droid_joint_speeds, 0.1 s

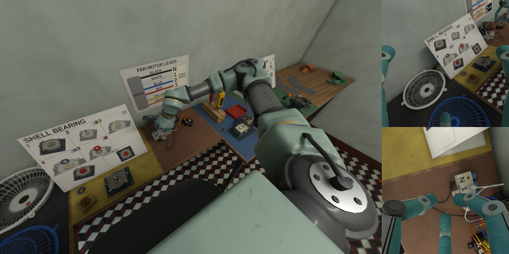R joints 94 41 -112 108 -124 59 -77, 544 -146 166, 33 25 -91, 71 -70 6, 27, tips 0 -21 147, 19 10 147, -18 11 147. L joints -31 45 79 110 -89 101 -152, 283 510 375, 80 -54 -25, -50 -84 21, 142, tips 0 82 147, 71 -41 147, -71 -41 147. Torso joints 442. Base. Head -33 48. Camera 90 -41 675, 57 -37 -74, -54 -84 0

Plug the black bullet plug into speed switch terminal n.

[-0.31, 0.13, 0.33, -0.03, -0.08, -0.10, 0.93, 0.81, 0.000, 0.000, 0.000, 0.000, 0.000, 0.000, 0.000, 0.000, 0.000, 0.00, 0.00, 0.00, 0.00, 0.00, 0.00, 0.00, 0.00, 0.000, 0.000, 0.000, 0.000, 0.000, 0.000, 0.000, 0.000, 0.000, 0.000, 0.000, 0.000, 0.00, 0.00, 0.00]
